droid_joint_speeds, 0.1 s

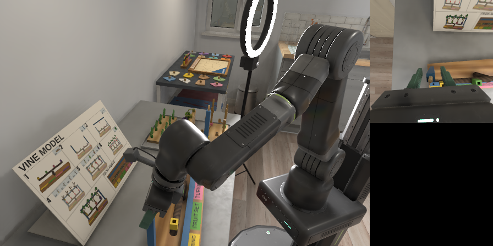R joints -16 35 74 -16 57 51, 660 48 211, 30 -16 -94, -47 -88 0, 46. Torso joints 408. Base. Camera 742 434 692, -34 -79 -51, -93 37 4

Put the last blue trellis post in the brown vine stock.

[0.02, -0.19, -0.36, 0.08, 0.53, -0.19, 0.58, -0.001, 0.000, 0.000, 0.00]
